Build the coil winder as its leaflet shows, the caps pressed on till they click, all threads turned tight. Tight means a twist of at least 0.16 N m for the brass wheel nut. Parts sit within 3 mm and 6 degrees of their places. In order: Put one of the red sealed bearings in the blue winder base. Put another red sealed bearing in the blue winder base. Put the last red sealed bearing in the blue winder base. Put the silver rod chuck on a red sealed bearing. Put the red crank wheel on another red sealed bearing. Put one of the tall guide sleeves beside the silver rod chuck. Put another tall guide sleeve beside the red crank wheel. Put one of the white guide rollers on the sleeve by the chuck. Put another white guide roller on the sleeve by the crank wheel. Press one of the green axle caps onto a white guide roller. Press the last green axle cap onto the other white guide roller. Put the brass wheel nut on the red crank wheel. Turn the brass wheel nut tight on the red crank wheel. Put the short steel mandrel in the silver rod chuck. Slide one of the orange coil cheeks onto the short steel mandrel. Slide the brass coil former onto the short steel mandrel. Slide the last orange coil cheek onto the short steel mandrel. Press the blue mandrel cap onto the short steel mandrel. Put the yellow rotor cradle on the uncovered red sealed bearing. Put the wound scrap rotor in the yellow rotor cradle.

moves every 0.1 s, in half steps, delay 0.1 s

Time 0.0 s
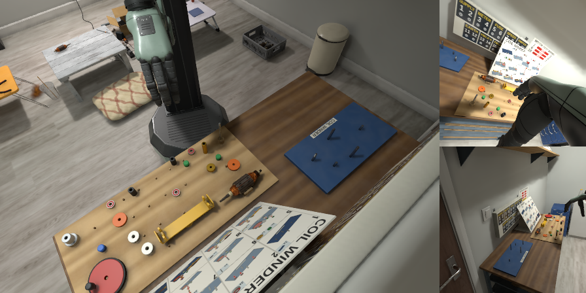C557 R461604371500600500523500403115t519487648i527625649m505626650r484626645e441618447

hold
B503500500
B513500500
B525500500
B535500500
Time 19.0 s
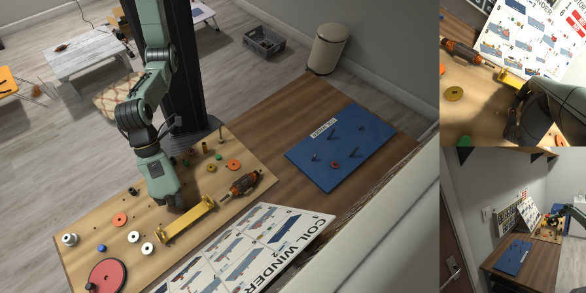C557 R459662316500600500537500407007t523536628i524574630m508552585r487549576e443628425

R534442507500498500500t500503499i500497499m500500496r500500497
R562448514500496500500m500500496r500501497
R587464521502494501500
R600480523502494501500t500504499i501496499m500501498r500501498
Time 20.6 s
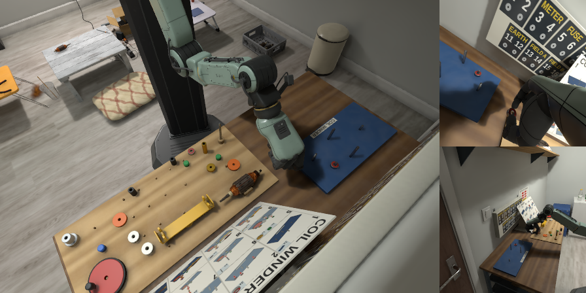C557 R539648334499600500551501414007t523537629i524573631m508553578r487551570e467624419

R597500524501494498500
R581502521
R561506516498498499500
R540510510
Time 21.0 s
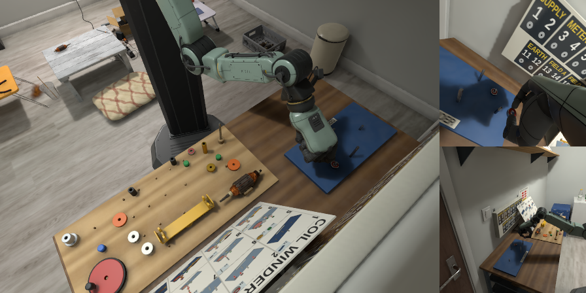C557 R559649339499600500554501416007t523537629i524573631m508553578r487551570e477620416

R522512504
R510506502
R502502501t499502499i500497498m500500501r500500501
Rm500500502r500500502
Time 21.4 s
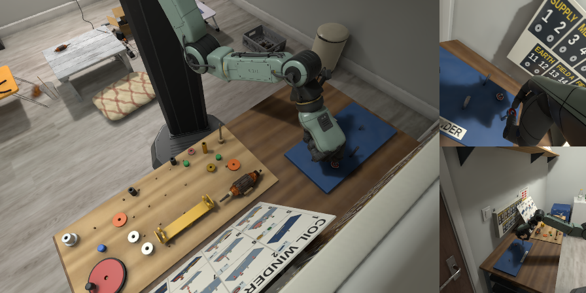C557 R563651340499600500555500416007t523537629i524573631m508553578r487551570e480619416

Rm500499503r500499502
Rt500503499r500499502
R500504500
R500508500501498498500
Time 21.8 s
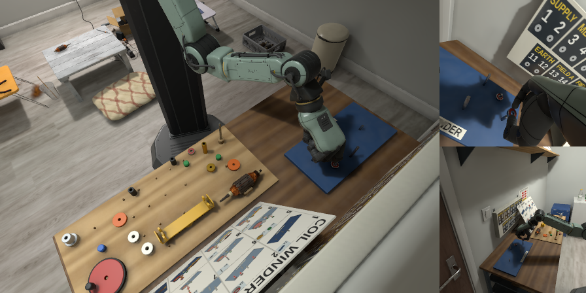C557 R563651340500600500555500416007t522536629i524573631m508552581r487550572e480619416

R500510500
R498510499500500500500
R500510500
R500510500
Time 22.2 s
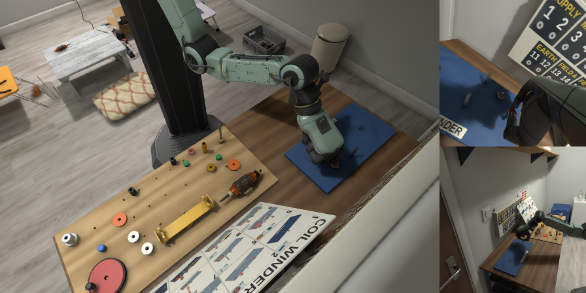C557 R563653340500600500555500417007t522536629i524573631m508552581r487550573e480619417

R500510500
R500510500
R500510500
R500510500
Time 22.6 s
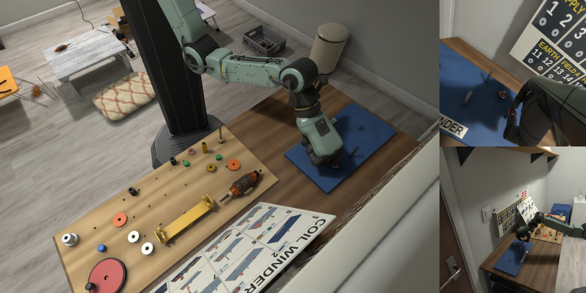C557 R563656340500600500555500417007t522536629i524573631m508552581r487550573e479619417

R500510500
R500510500
R500512500
R500512500
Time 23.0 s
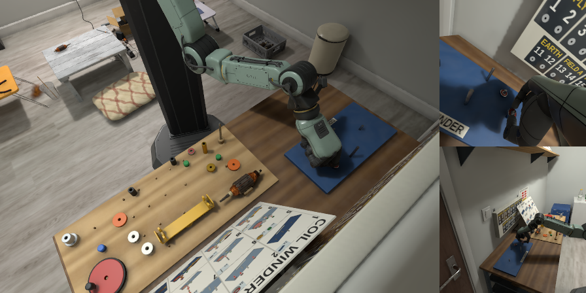C557 R563658340500600500555500417007t522536629i524573630m508552581r487550573e479619417

R500510500
R500510500
R500510500
R498510499
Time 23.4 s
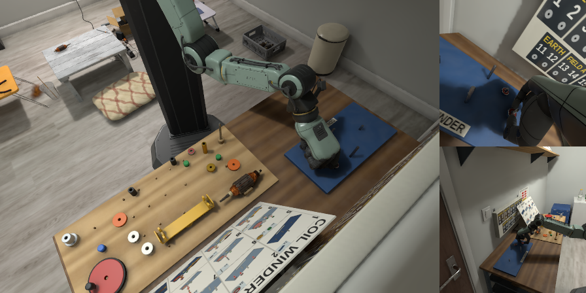C557 R563661340500600500555500417007t522536629i524573630m508552581r487550573e479620417

R498512499
R500510500
R500506500
hold
